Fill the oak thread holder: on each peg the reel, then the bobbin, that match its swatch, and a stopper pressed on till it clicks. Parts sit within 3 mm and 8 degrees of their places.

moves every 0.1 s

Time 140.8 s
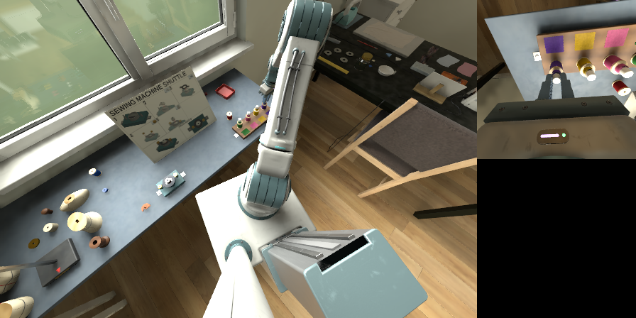C565 R533673422493599508427500432015e533552356

R500500500500500500535
hold
hold
hold
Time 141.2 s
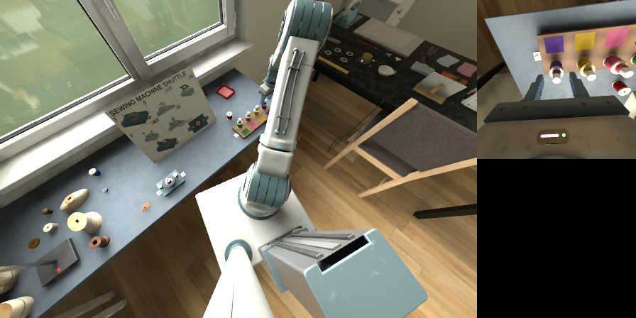C565 R533673422493599508427500432050e533552356

R500495500
R500482500
R500468500
R500458499
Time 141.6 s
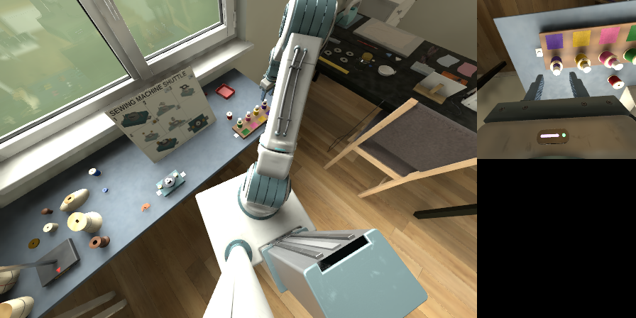C565 R533663422493599508427500432050e532548353

R500456499
R500460500
R500468500
R500477500
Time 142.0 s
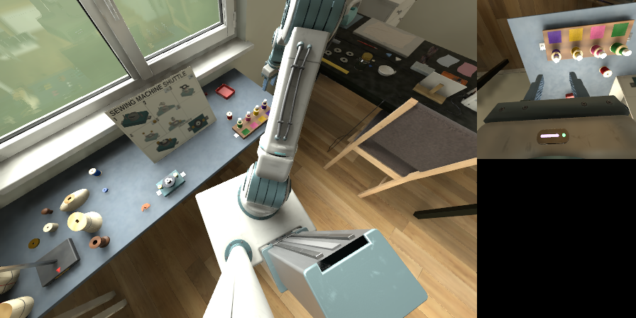C565 R533648422493599508427500432050e531540345

R500486500
R500494500
hold
hold
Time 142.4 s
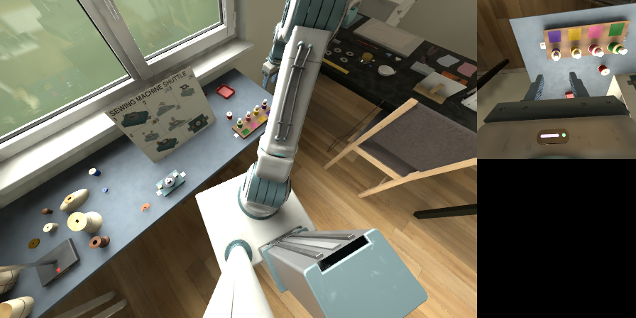C565 R533645422493599508427500432050e530539344

hold
hold
hold
hold
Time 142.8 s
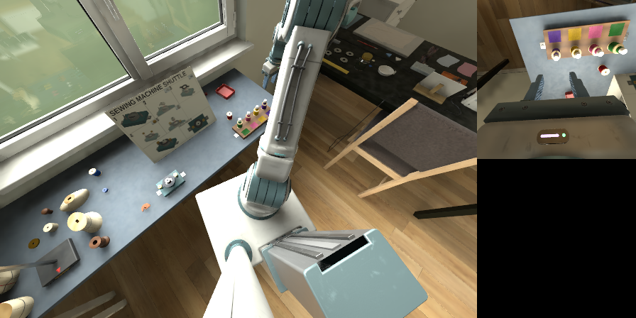C565 R533645422493599508427500432050e530539344

hold
hold
hold
hold
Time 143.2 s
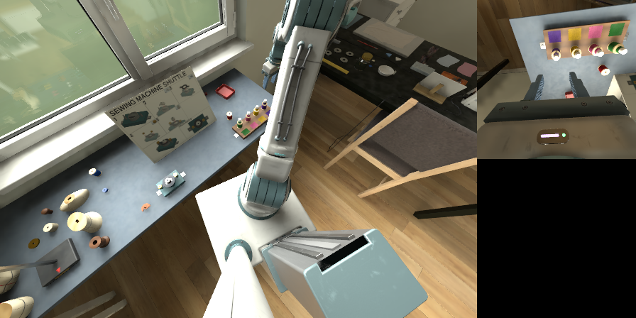C565 R533645422493599508427500432050e530539344

done
